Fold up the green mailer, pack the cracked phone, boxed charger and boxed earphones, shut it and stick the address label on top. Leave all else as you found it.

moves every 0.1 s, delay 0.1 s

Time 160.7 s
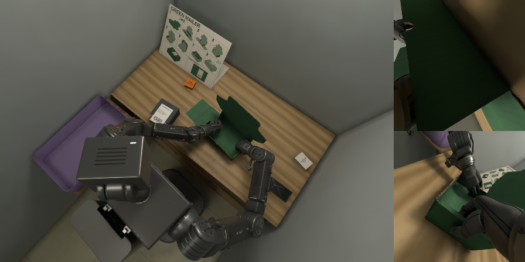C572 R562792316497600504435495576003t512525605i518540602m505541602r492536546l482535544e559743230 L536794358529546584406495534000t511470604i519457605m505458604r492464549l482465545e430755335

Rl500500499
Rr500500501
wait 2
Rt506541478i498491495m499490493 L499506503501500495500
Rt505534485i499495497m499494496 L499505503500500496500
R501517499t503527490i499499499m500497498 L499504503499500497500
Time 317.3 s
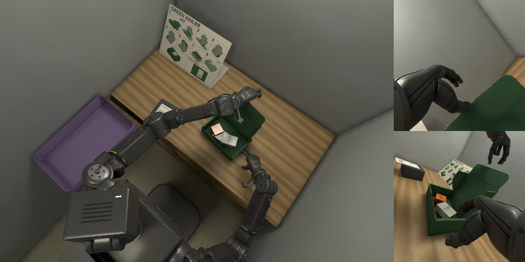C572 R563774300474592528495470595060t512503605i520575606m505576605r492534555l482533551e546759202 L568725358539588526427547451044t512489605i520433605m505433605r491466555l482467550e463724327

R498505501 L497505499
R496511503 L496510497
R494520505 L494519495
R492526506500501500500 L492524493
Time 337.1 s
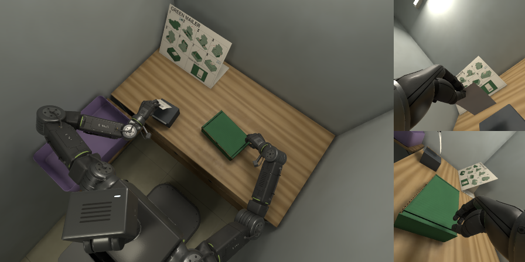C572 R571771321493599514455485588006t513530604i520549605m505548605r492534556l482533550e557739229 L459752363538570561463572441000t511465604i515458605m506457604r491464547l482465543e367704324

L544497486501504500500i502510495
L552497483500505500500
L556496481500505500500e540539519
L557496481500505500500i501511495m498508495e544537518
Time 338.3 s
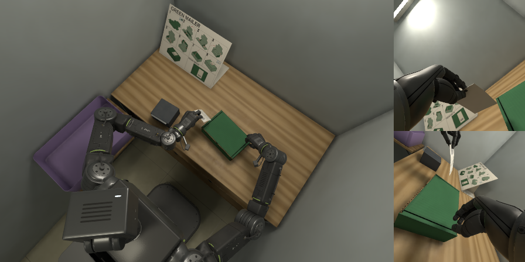C572 R571771321493599514455485588006t513530604i520549605m505548605r492534556l482533550e557739229 L514751347548569554453572449000t512465604i522459604m503456604r491464547l482465543e412735336

L556504481500506500500
L556504482500506500500i494511495m502510494
L553504482500505500500
L544504485500504499500
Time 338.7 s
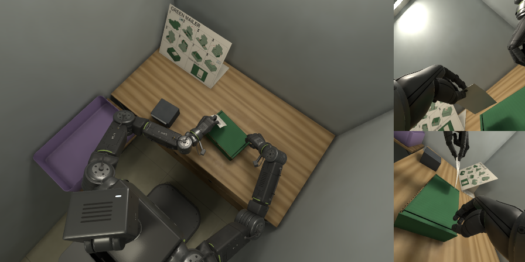C572 R571771321493599514455485588006t513530604i520549605m505548605r492534556l482533550e557740229 L534753341551569550450572452000t512465604i521458605m502457603r491464547l482465543e430739333

L532502489500503499500e530501493
L518501494
hold
hold
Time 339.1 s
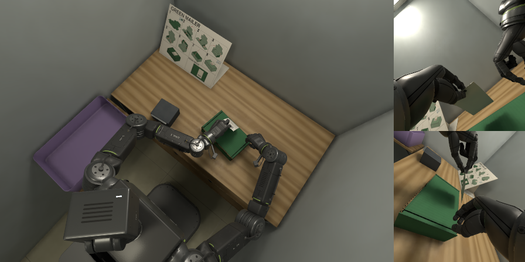C572 R572771321493599514455485588006t513530604i520549605m505548605r492534556l482533550e557740229 L545754337553569549449572454000t512465604i519458605m501458603r491464547l482465543e438740331

hold
Lt503481491m503510494
hold
hold
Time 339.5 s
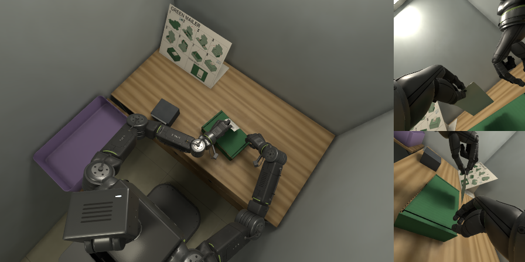C572 R571771321493599514455485588006t513530604i520549605m505548605r492534556l482533550e557740229 L545754337553569549449572454000t512466604i519458605m502458603r491464547l482465543e437740331

L498500500
hold
L498499500
hold
hold
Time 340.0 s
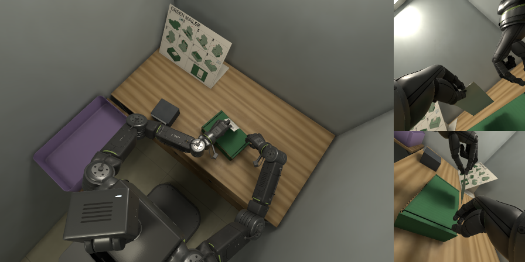C572 R571771321493599514455485588006t513530604i520549605m505548605r492534556l482533550e557740229 L545754337553569549449572453000t512466604i519458605m502458603r491464547l482465543e437740331

hold
L499507499t502481491
L498515498
L497525497
L495529495
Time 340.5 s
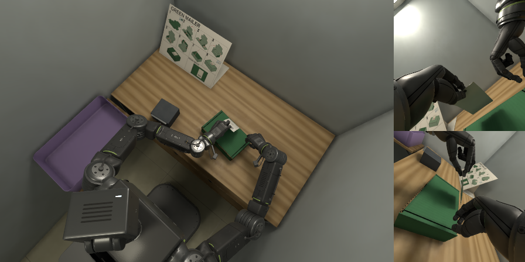C572 R571771321493599514455485588006t513530604i520549605m505548605r492534556l482533550e557740229 L544758337553569549449572453000t512466604i519458605m502458603r491464547l482465543e437742330

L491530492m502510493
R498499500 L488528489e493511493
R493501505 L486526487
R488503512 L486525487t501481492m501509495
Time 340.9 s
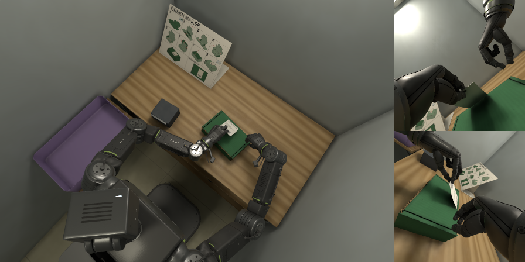C572 R571771322493599514455484588006t513530604i520549605m505548605r492534556l482533550e557740229 L541768334554569549449572454000t511466604i519458605m504458602r491464547l482465543e434746327

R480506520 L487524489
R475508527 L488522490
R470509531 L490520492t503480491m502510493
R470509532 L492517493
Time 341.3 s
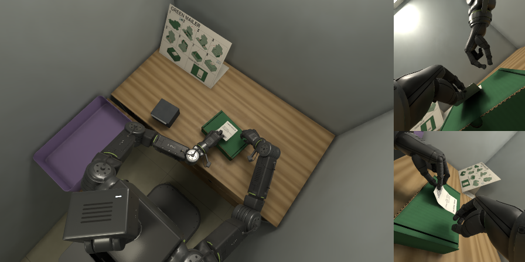C572 R564774330493599513455485588006t513530604i520549605m505548605r492534556l482533550e553740236 L537776331554569549449572453000t511466604i519459605m502458603r491464547l482465543e431750324

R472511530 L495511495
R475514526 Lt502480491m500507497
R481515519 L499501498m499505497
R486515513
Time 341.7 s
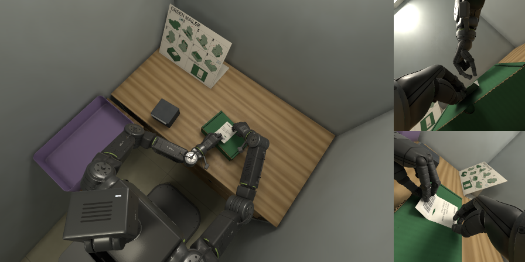C572 R555779340493599513455485588006t513530604i520549605m505548605r492534556l482533550e546739244 L536779330554569549449572453000t511467604i519459605m506458602r491464547l482465543e430751323

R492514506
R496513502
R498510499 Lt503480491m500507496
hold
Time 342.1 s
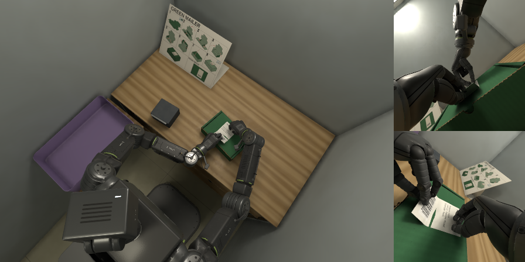C572 R553782341493599514455484588005t513530604i520549605m505548605r492534556l482533550e544738247 L536780330553569549449572453000t510467604i519459605m505458602r491464547l482465543e431751323

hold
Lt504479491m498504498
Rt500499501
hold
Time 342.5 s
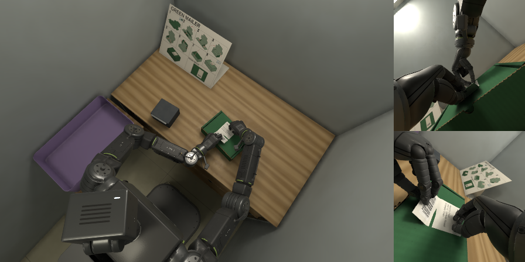C572 R553782341493599514455485588005t513531604i520549605m505548605r492534556l482533550e544738247 L536780330553569549449572453000t510466604i519459605m505458602r491464547l482465543e431751323

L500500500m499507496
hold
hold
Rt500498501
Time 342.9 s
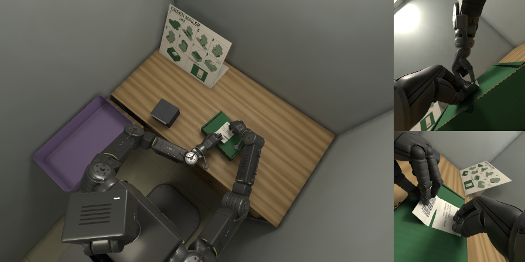C572 R553782341493599514455485588005t513531604i520549605m505548605r492534556l482533550e544738247 L536780330553569549449572453000t511466604i519459605m506458602r491464547l482465543e431751323

L500500501
Lt505480491
hold
Rt500498502
Lt504485494i498508496m499504497
R499509500 Lt501496498i499502499m500501499
Rt500497501 Lt500501500i500499500m500499500
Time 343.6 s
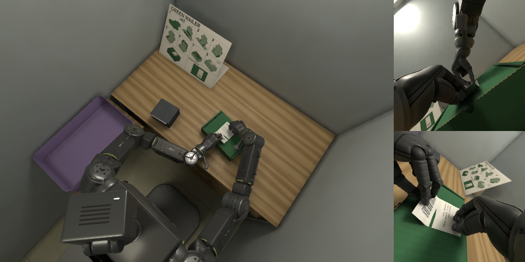C572 R553781341493599514455485588005t513531605i520549605m505548605r492534556l482533550e544738247 L536780330554569549449572454000t511467604i519458605m505458602r491464547l482465543e431751323

Lt500501500i500499500m500499500
Lt500502500i500498500m500498500
Rt499496500 Lt500502500i500497500m500497500
Lt501506500i500491500m501493501r500500501l500500501
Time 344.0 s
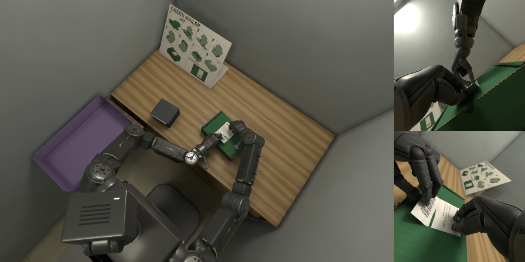C572 R553781341493599514455485588005t513531605i520549605m505548605r492534556l482533550e544738247 L536780330554569549449572454001t511469604i519456605m506456602r491464547l482465543e431751323

Rt499496500 Lt501510500i501489500m500490502r500501504l501502502
Lt502510499m500491502r500501503l501502505
Lt502508500m499494502r500501505l500501503
Li500498500r500500503l500500502
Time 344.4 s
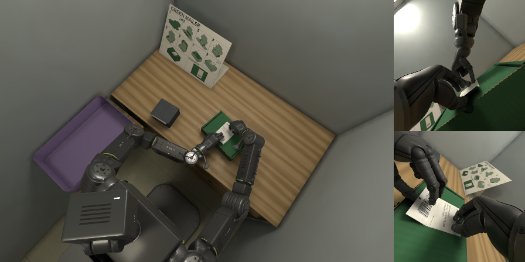C572 R553782342493599514455485588006t514530604i520549605m505548605r492534556l482533550e544738247 L536780330553569549449572454020t512479604i520446605m506446604r491465551l482467547e431751323

Rt498497501 Lt502504500r500499503l500500501
Lt502503500r500500502l500500501
Ll500500501
Lt501500500l500500501
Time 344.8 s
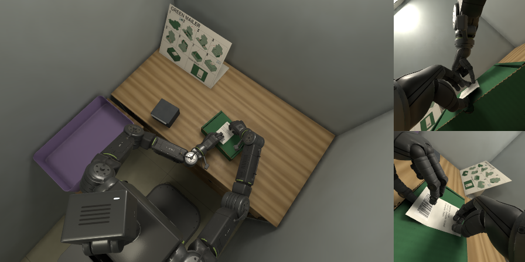C572 R553782341493599514455485588005t513530604i520549605m505548605r492534556l482533550e544738247 L536780330554569549449572454023t514481604i520445605m505445605r492465554l482467548e431751323

Lr500501501l500500501
Rt498496501 Lt500499501l501500501
Lt500498501l501500501
Lt499498501
Lt499498500l500500501
Lt499498500
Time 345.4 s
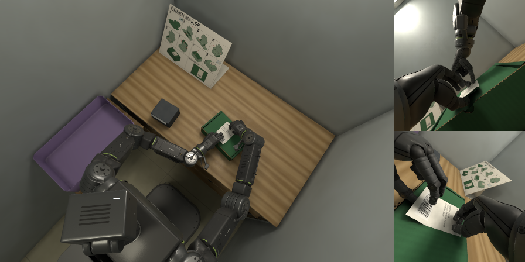C572 R553782341493599514455485588006t513530604i520549605m505548605r492534556l482533550e544738247 L536780330553569549449572454022t513479605i520445605m505445605r492466555l482467549e431751323

L501501501
hold
hold
hold
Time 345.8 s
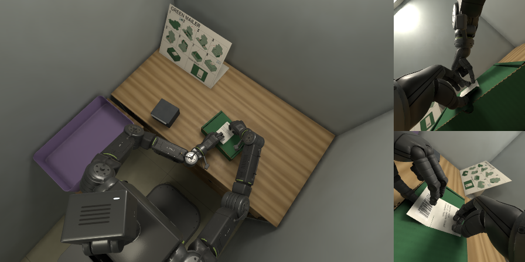C572 R553782341493599514455485588006t513530604i520549605m505548605r492534556l482533550e544738247 L536780330553569549449572454020t513477605i520445605m505445605r492466555l482467550e431751323

L497498497
Rt498496502 L493496493
L488496489
L485497486
